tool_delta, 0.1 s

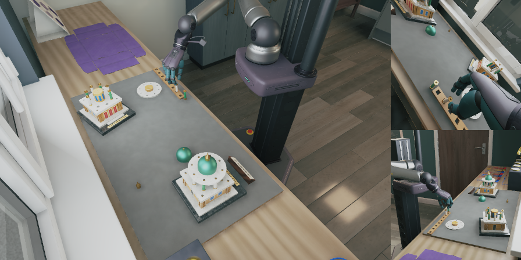R -91 712 986, 0 100 0, -57 0 -82, 24, tips 15 28 124, 24 66 125, 6 66 125, -10 40 66, -21 39 59. Base. Camera 798, 0 73 69, 100 1 0

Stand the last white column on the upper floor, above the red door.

R499500509500500500494t500504500i500496500m501496500r500500500l500500500
